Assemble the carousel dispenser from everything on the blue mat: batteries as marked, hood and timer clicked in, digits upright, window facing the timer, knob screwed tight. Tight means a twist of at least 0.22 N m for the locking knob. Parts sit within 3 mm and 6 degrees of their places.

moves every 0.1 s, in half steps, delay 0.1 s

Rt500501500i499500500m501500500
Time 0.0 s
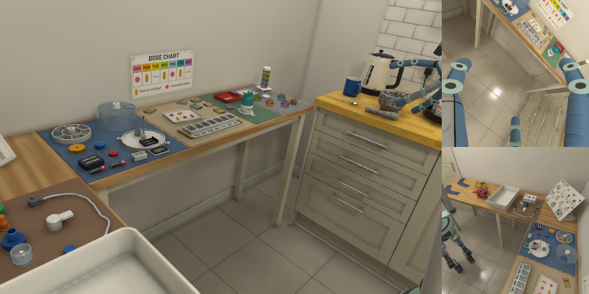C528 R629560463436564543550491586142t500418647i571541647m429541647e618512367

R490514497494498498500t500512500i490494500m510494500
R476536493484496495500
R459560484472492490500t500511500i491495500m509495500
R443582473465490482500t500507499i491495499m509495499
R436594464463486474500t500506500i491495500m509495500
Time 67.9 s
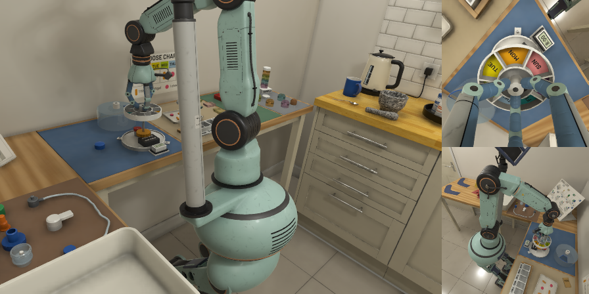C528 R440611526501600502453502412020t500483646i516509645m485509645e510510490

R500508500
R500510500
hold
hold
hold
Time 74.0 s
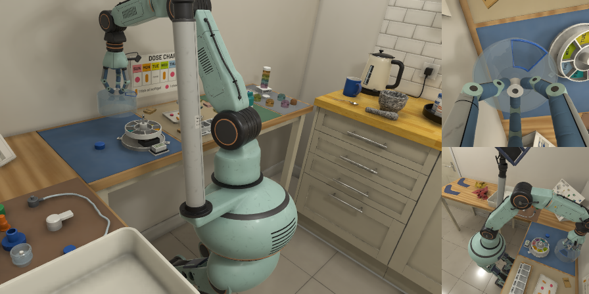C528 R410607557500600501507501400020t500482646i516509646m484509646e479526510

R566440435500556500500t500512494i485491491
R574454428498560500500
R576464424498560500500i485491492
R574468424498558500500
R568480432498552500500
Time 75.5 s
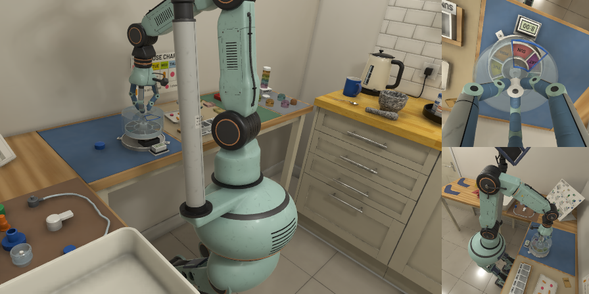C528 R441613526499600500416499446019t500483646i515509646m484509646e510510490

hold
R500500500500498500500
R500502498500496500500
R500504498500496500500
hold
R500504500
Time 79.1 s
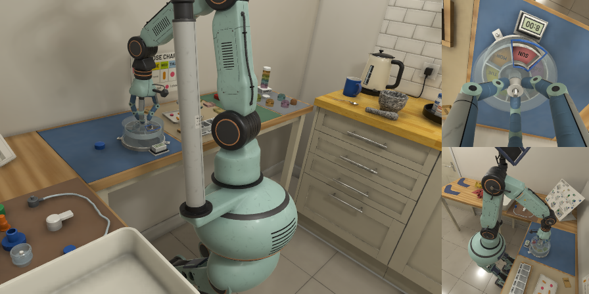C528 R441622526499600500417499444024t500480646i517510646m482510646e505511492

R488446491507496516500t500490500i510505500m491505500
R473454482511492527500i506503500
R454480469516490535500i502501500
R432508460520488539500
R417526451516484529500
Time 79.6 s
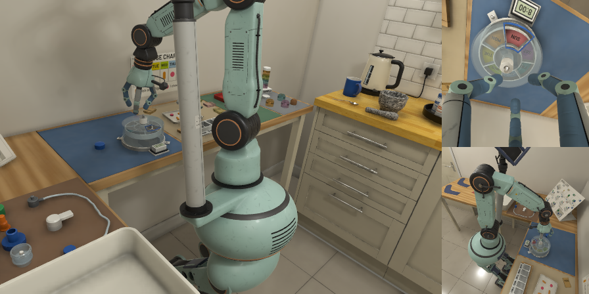C528 R434611522480598509421489439047t500468646i528516646m472516646e517509486

R409538447509482513500
R409550451499482486500
R418562459490482465500
R436576470484484457500
R457584482484488459500
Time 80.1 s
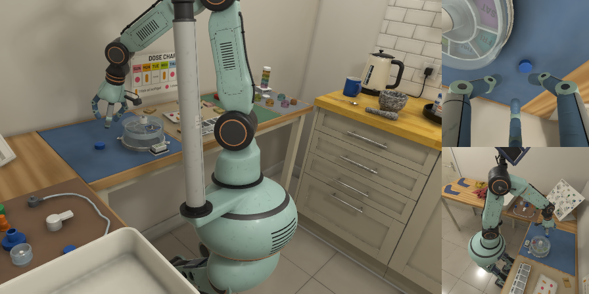C528 R411622510478597509432492427048t500468646i528516646m472516646e496513492

R478570493489492473500
R494546498495496490500
R502522500
R502506500500500500500
hold
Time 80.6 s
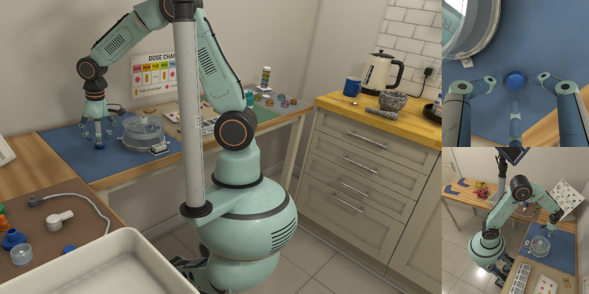C528 R406638507500600500436500423048t500468646i528516646m472516646e475523496

hold
R500510500t500503500i496498500m503498500
R500522500
R500522500t500503500i496498500m503498500
R500516500t500503500i496498500m503498500
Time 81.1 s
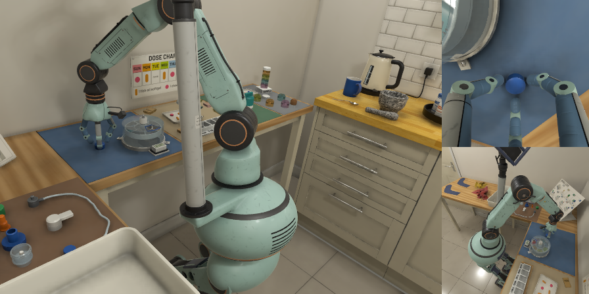C528 R406641507500600500436500423042t500471646i525514646m474515646e474524496

R502508498t500503500i496498500m503498500
Rt500503500i496498500m503498500
R500500500t500503500i496498500m504498500
Rt500503500i496498500
Rt500503500i496498500m504498500
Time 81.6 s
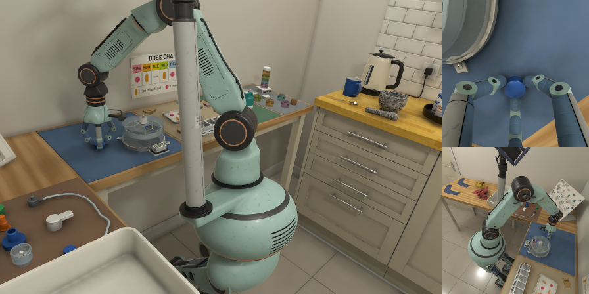C528 R406642506500600500436500423032t500475646i520512647m478512646e473525497

Rt500499501i499500500m500501500
Rt500504498i493496496m507496497
Rt500510496i486492492m514492493
Rt500515493i481489489m519489490
Ri483490491
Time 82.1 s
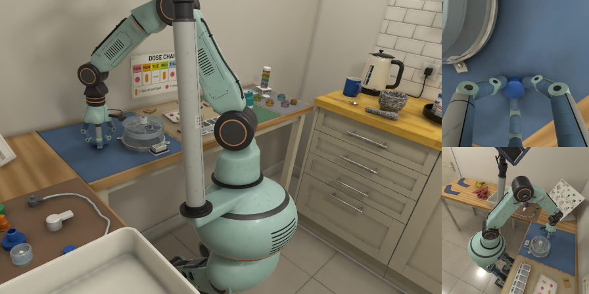C528 R406642507500600500436500423028t500477646i518510645m480511646e473525497

Rt500513494
Rm517490491
hold
Ri483491491
hold
R500496500
R504476502500494500500
R512452507500482500500
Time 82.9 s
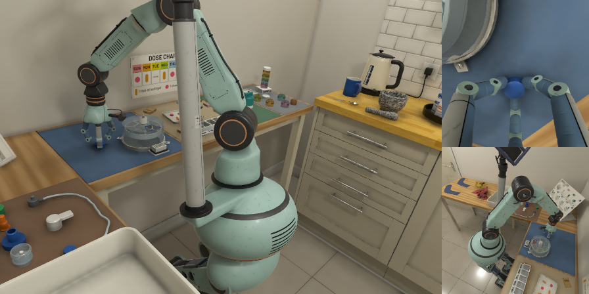C528 R406642507500600500437500423028t500477645i518510645m481511646e473525497

R525428513500456500500
R537416518500430500500
R549424525500418500500
R556440531500414498500
R560456533500412498500
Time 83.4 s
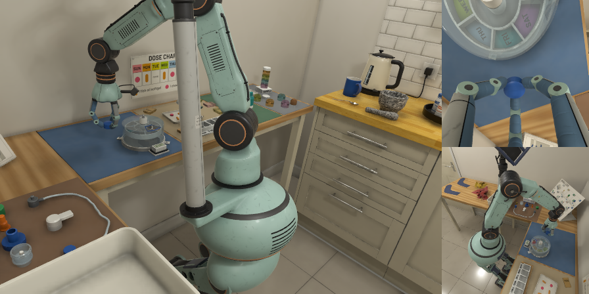C528 R416623511499600500486500401028t500477645i518510645m481511646e487517495

R562462537500412500500
R566464538500412500500
R568464538500416498500
R568472538502426498500
R562484535502440500500
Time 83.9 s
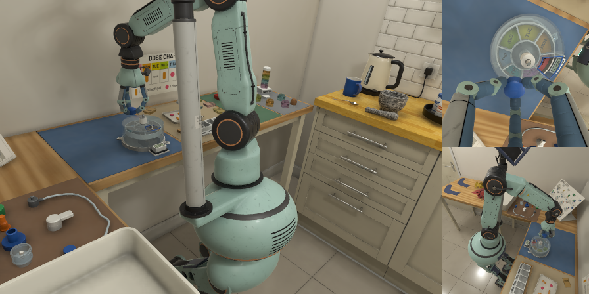C528 R434612522500600500562500421028t500477645i518510645m481511646e504511492

R541504522500460500500
R517520511500478498500
R502518504i483492492m517489491
R500506500
hold
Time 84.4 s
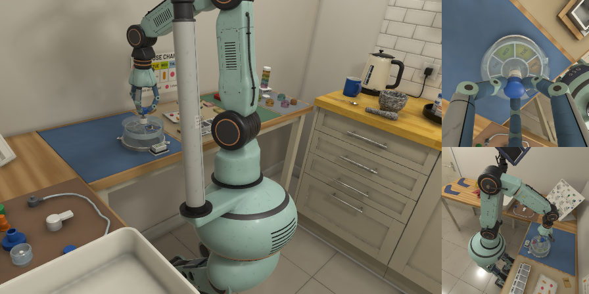C528 R441614526500600500580500440028t500477645i517510645m481511646e509510490

hold
hold
R498504500
R500506500
R500506500
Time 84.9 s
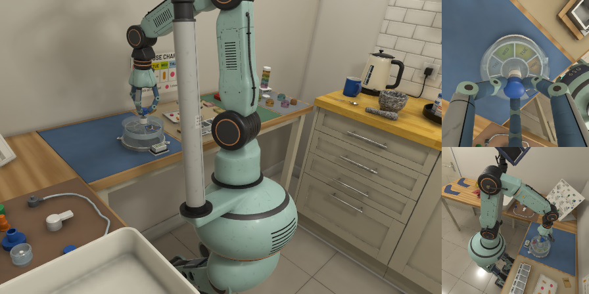C528 R441615526500600500580500440028t500477645i517510646m480511646e508510490

R500504500
R500506500
R500508500
R500508500
R500508500
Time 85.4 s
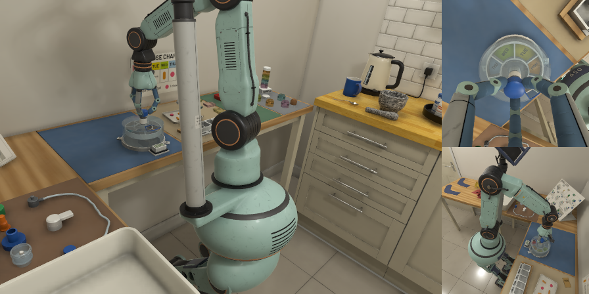C528 R441616526500600500580500440028t500477645i517510646m480511646e508511491

R500508500
R500508500
hold
hold
R500502500500532500500
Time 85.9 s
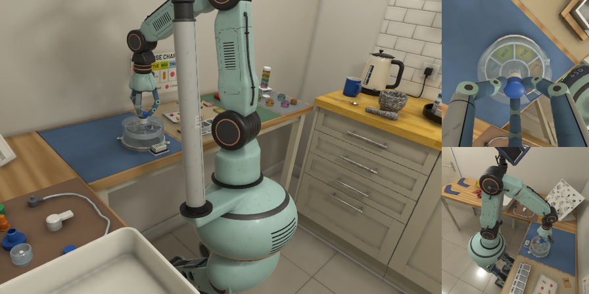C528 R441618526500600500580500440027t500477645i517510646m481511646e507511491

R500502500500568500500
R500502500500594500500
R500502500500608500500t500512495i484491492m516489491
R500502500500614500500
R500502500500616500500
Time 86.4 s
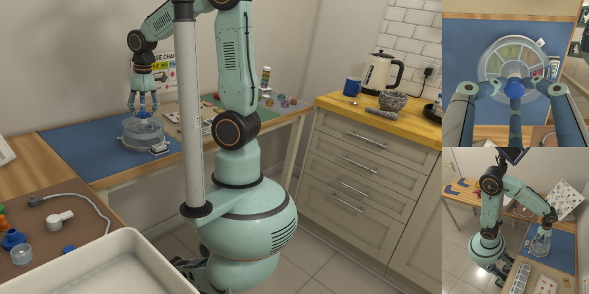C528 R441618526500600500518500402027t500478645i518510646m481511646e507511491

R500502502500618500500
R502502502500618498500
R502502502500616498500
R502502502500616500500
R502502502500614500500
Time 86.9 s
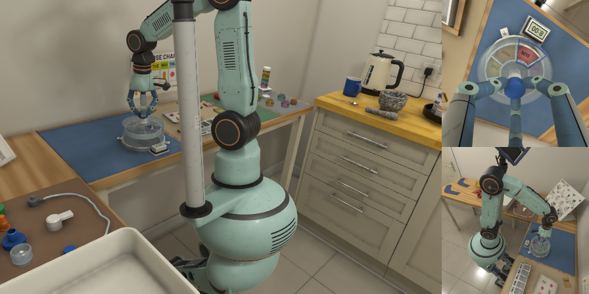C528 R441618526500600500420500439027t500478645i518510646m481512645e507511491

R502502502500616500500
R502502502500614500500
R504502502498614500500i484492492m515488492
R504502502498618498500
R504502500500616498500
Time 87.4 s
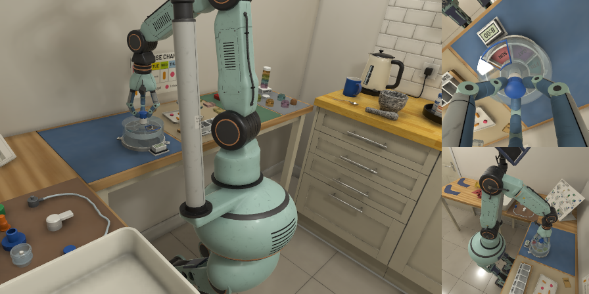C528 R441618526499600500409499541027t500478645i518510646m481512645e507511491

R504502500500616498500
R504502500500616500500
R504502500500614500500
R504502500500616498500
R504502500498618498500i482492491m513488492
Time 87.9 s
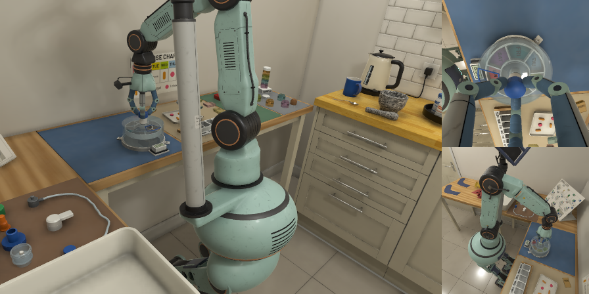C528 R441618526499600500494500600027t500478645i519510646m482512645e507511491

R504502498500614500500
R504502498500614500500
R502502498500616500500
R502502498498618498500
R502502498498616498500i482494492m513488493
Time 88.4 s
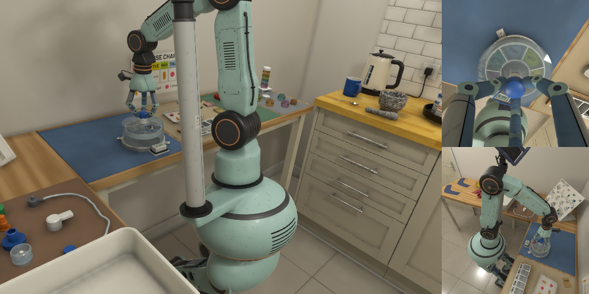C528 R441618526499600500585500552027t500477645i518510646m481511645e507511491

R502502498500616498500
R502502498500608500500
R500502498500568500500
hold
Ri484493493
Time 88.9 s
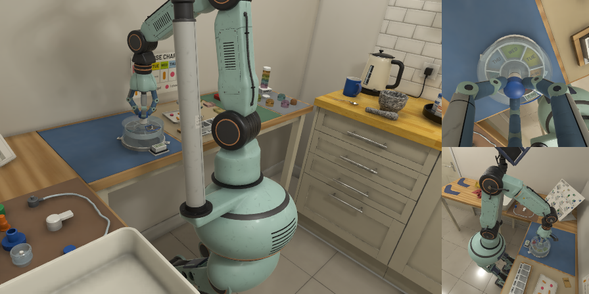C528 R441618526500600500596500471027t500477645i517510646m480510646e507511491

hold
R500500500
hold
Rm515490492
hold
Rt500510496i487493494m513491493
R500502498500498500500t500504499i494497498m506496498
R500502498500492500500t500499500i501500500m499500500
R500502498500456500500t500497500i502502500m497501500
R500502498500412500500t500496500i503502500m496502500
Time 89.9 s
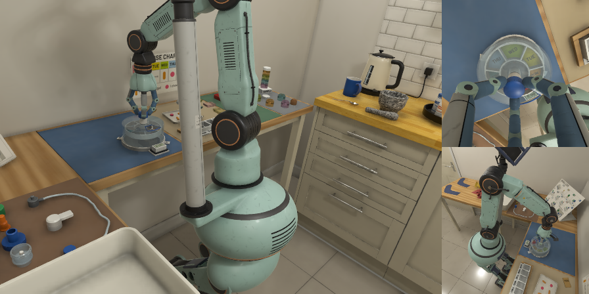C528 R441618526500600500597500477030t500475646i518511646m479510646e507511491

R500502500500386500500
R500500500500382502500i502500500
R500500500500382502500t500501500i503501500m499501500
R500500500500384500500t500501500i504502500m499501500
R500500500500382500500
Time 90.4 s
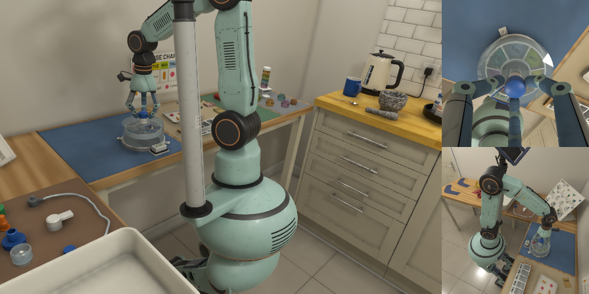C528 R441618526500600500568500573038t500473646i522513646m476512646e507511491

R498500500500380500500t500499500m499502500
R500500500500382500500t500498500
R500500500500382500500i501500500
R500500500500382500500
R500500500500382500500
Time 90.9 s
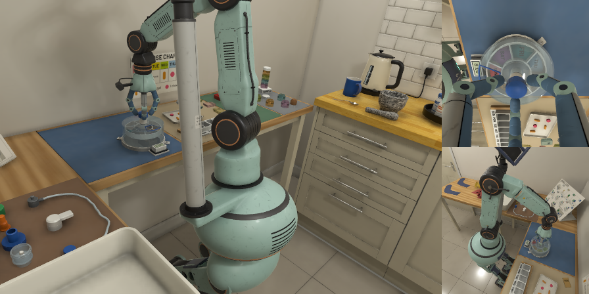C528 R441618526500600500453500588042t500471646i525515646m475514646e507511491

R500500500500384500500t500499500
R500500502500382500500t500499501
R500500500500382500500
R500500500500382500500
R500500500500382500500
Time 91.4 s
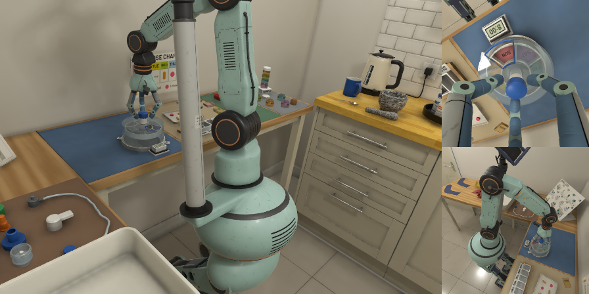C528 R441618526500600500400500508043t500470647i525514646m475514646e507511491

R500500500500384500500
R500500500500382500500
R500500500500382500500
R500500500500382500500
R500500500500380500500
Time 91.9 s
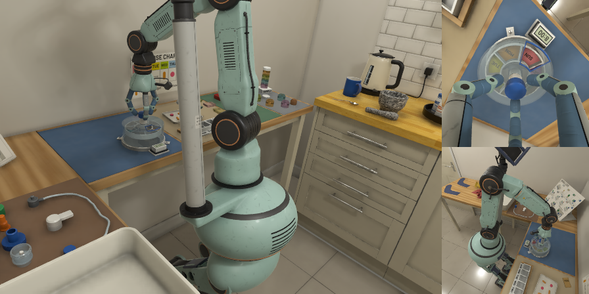C528 R441618526500600500448500414043t500470647i525514646m475514646e507511491

R500500500500382500500
R500500500500382500500
R500500500500382502500
R500500500500384502500
R500500500500422500500
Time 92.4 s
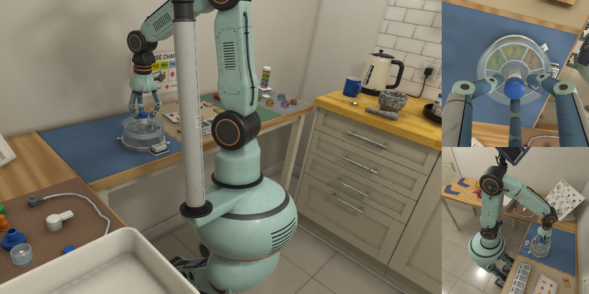C528 R441618526500600500553500415043t500470647i525514646m475514646e507511491

R500500500500468500500
R500500500500494500500
hold
Rt500504500i497499500m502499501
R500500500500502500500t500512500i490494500m509495501
R500500500500510500500t500513500m510495500
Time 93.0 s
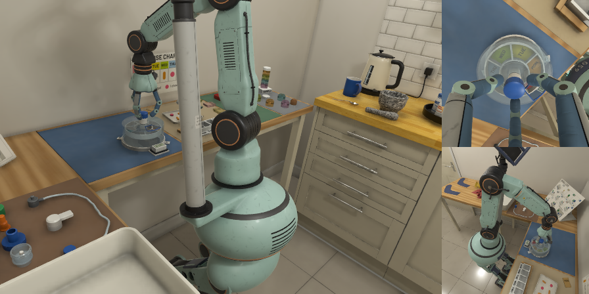C528 R441618526500600500572500431042t500471647i525514646m475514646e507511491

R500500500500546500500t500512500i490494500m511494500
R500500500500588500500t500503498i498499499m503498498
R502502500500610500500t500508495i491496495m509493494
R502502498500618498500t500513492i484492490m515488489
R500500500500618498500t500514492i484491490m517488489
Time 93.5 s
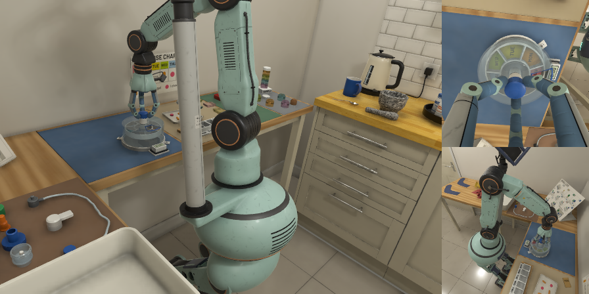C528 R441618526499600500514500401028t500478647i518511647m480512647e507511491

R500500500500620500500t500514493i485492491m516489490
R502498500500618500500t500513494m516489491
R502498500500618500500i485492492
R500498500500620500500
R502498500500616500500
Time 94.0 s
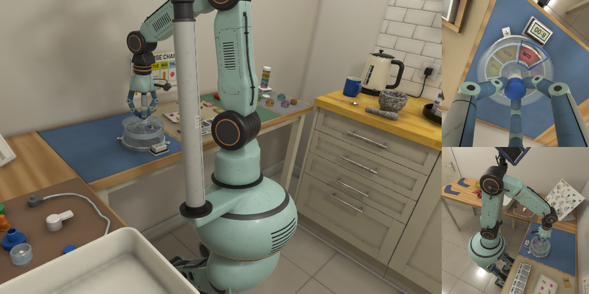C528 R441619526500600500423500436027t500479646i518511646m481512646e507511491

R502498502498618500500
R502498502498618500500m515487492
R502498500500618500500
R502498500500618498500
R502498500500618498500
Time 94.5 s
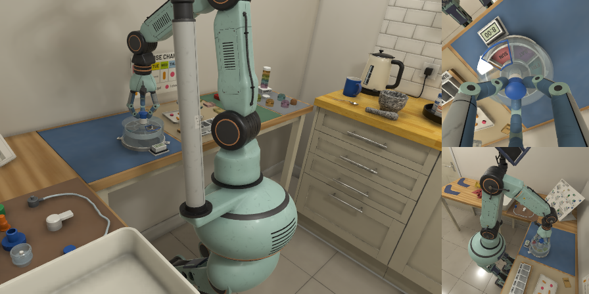C528 R441619526500600500408500540027t500479646i519511646m482513646e507511491

R502498500500618500500
R504498500500618500500
R504498500500620500500i483492492m513486492
R502498500500618500500
R502498500500616500500
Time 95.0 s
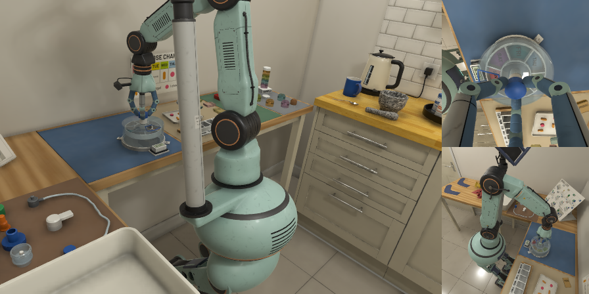C528 R441619526500600500496500600027t500478646i519510646m482512646e507511491

R502498500500620500500
R504498500500618500500
R502498498498616500500
R502498498498618498500
R502498498500618498500
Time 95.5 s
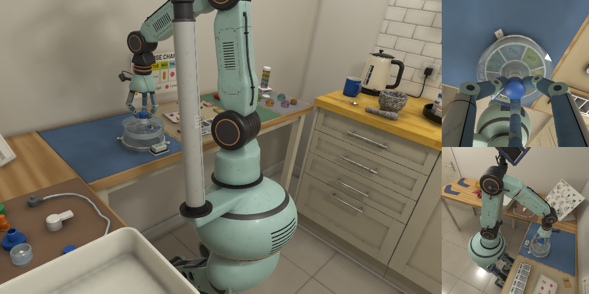C528 R441619526499600500588501548027t500478646i519510646m481511646e507511491

R502498498500616500500
R502498498500580500500
R500498498500530500500
Ri485494492
hold
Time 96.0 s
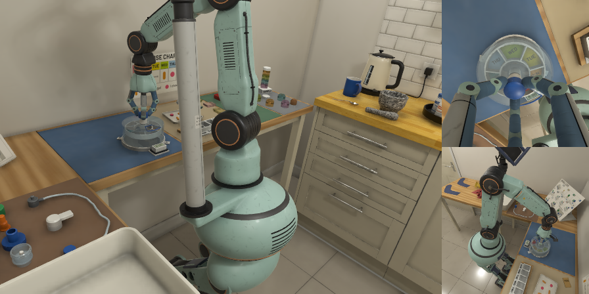C528 R441619526500600500596500471027t500477646i518510646m481510646e507511491

Rt500512495i487494494m512490494
R500498500500498498500t500505498i494498498m505496498
R500498500500490500500t500499500i501500500m499500500
R500498498500454500500t500497500i502501500m498501500
R502500498500412500500t500495500i504502500m496502500
R500500500500388500500t500495500i506503500m495504500
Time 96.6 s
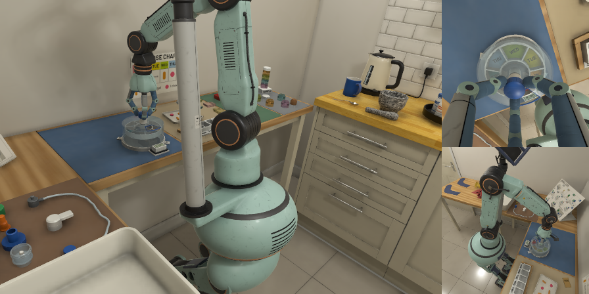C528 R441619526500600500599500485031t500475647i520511646m479511647e507511491

R500500500500380500500t500496500i506503500m496503500
R500500500500382500500t500498500i504502500
R500500500500380500500
R500500500500384502500
R500500500500384502500
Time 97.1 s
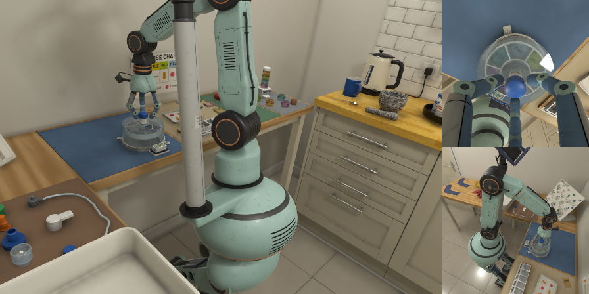C528 R441619526500600500559500581043t500470647i526514646m474514647e507511491

R500500500500382500500
R500500500500382500500
R500500500500380500500
R500500500500382500500
R500500500500382500500
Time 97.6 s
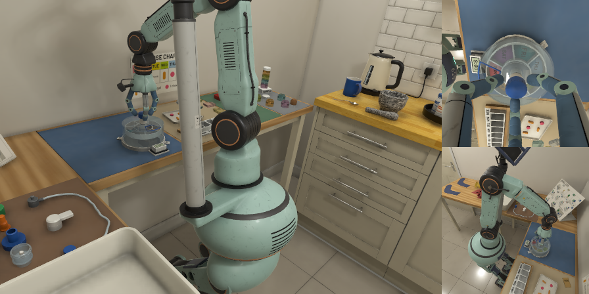C528 R441619526500600500454500589043t500470647i526514646m474514647e507511491

R500500500500384500500
R500500500500382500500
R500500500500382500500
R500500500500382500500
R500500500500382500500
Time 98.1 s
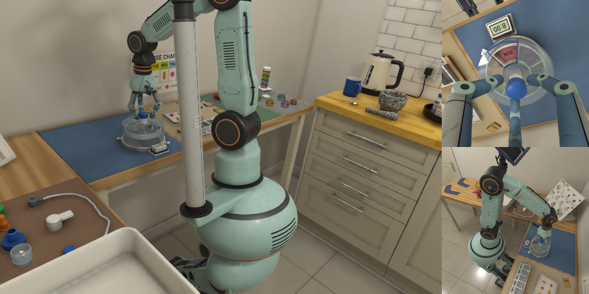C528 R441619526500600500400500497043t500470647i526514646m474514647e507511491

R500500500500382500500
R500500500500382500500
R500500500500382502500
R500500500500382502500
R500500500500382500500
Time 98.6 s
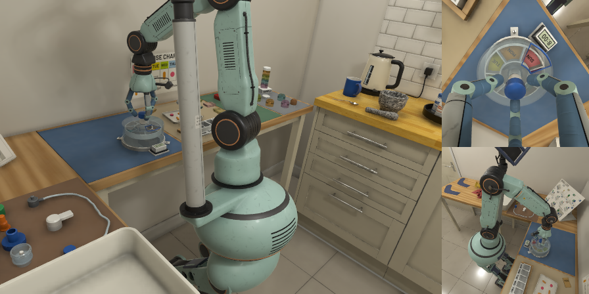C528 R441619526500600500468500405043t500470647i526514646m474514647e507511491

R500500500500380500500
R500500500500382502500
R500500500500384502500
R500500500502422500500
R500500500502470500500
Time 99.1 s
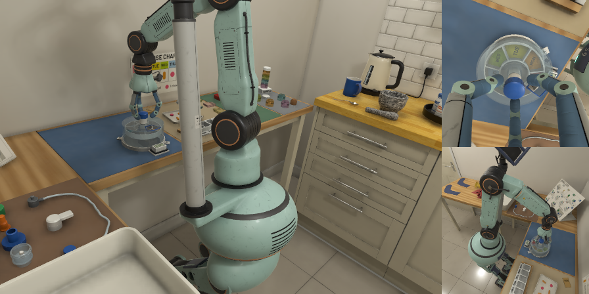C528 R441619526500600500562500422043t500470647i526514646m474514647e507511491

R500500500500494500500
hold
hold
R500500500500504500500t500504500i498499501m503499500
R500500500500514500500t500512500i490495500m511495500
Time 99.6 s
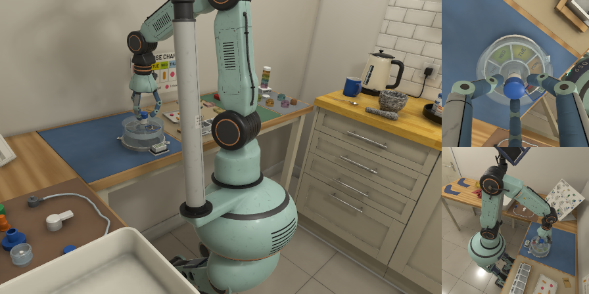C528 R441619526500600500573500431043t500470647i526514646m474514647e507511491

R500500500500554500500t500512500
R500500500500596500500t500512500i489494500m511494500
R502500500500614500500t500503498i498499499m503497498
R502502500500620500500t500508495i492495495m509492494
R502502500498620498500t500513492i485491490m516488489
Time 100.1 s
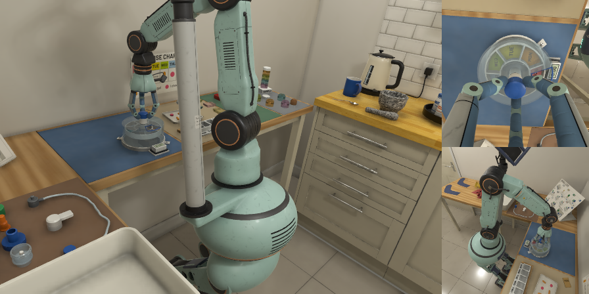C528 R441618526499600500520500402029t500478649i519511648m481513649e507511491

R500500500498620498500t500514493m517487489
R502500500500618500500m517488490
R502498500500616500500
R502498500500620498500m516488491
R502498500500618498500
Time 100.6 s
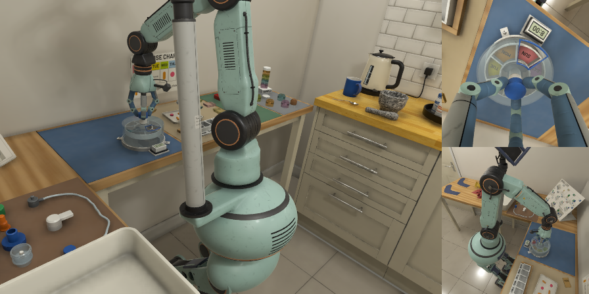C528 R441619526499600500421500439027t500479646i518511646m481512646e507511491

R502498500500616500500
R502498500500616500500
R502498500500620500500
R502498500500620500500i485491492m515486491
R502498500500618500500
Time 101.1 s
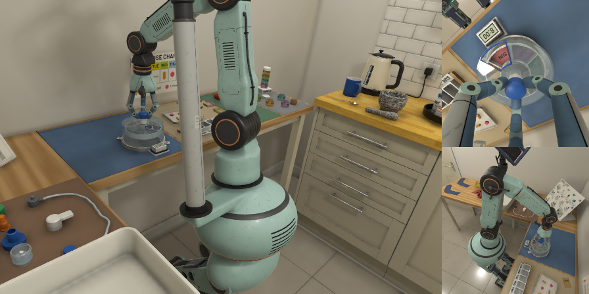C528 R441619526500600500410500544027t500479646i519511646m482513646e507511491

R502498500498618500500
R502498500498616500500
R504498500500618498500
R504498500500618498500
R502498500500618500500
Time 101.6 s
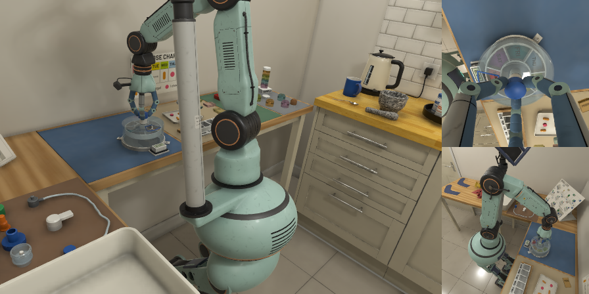C528 R441619526500600500500500600027t500478646i519510646m482512646e506511491

R502498500500616500500i483493492m513486491
R502498498500620500500
R502498498500618500500
R502498498500616500500
R502498500500618498500
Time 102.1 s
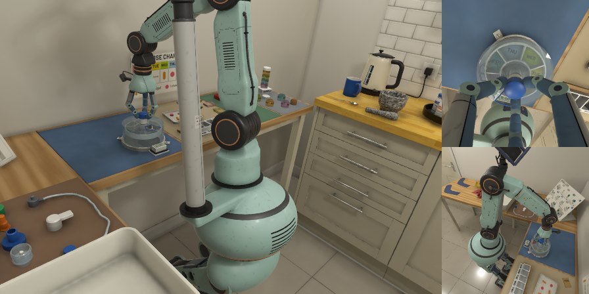C528 R441619526500600500590500544027t500478646i519510646m482511646e507511491

R502498500500610498500
R502498498500568500500i486493493m515488491
hold
R500498498500504500500
hold
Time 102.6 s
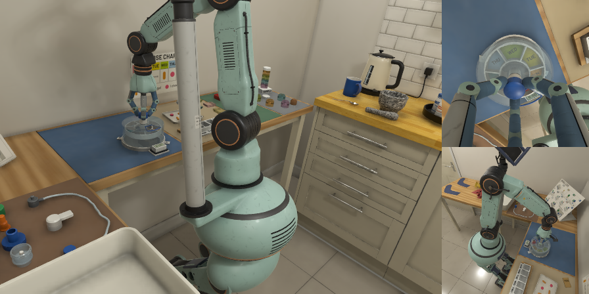C528 R441619526500600500596500471027t500477646i518510646m481510646e507511491

hold
R500498500500496500500t500511496i490494495m512491494
R500498500500486500500t500504498i496498498m504497498
R500498498500448500500t500499500i501500500m499501500
R500498498500410500500t500497500i503501500m497502500
